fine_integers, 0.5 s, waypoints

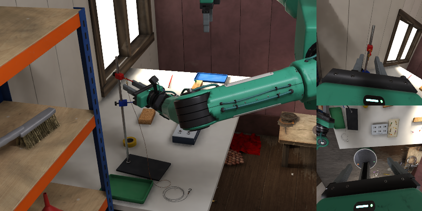R 467 -185 1317, 0 0 -100, 0 -100 0, 110. L 746 -22 1128, 83 -56 10, -56 -83 0, 34. Camera 293 1468 1890, 20 -85 -48, -98 -19 -6
46675,-18461,131653,-31399,18,41,11000,74581,-2160,112764,17786,-5418,19637,3405

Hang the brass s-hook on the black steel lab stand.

46645,-18467,131666,-31404,23,17,11000,68778,1852,112070,17854,-5520,19504,5026
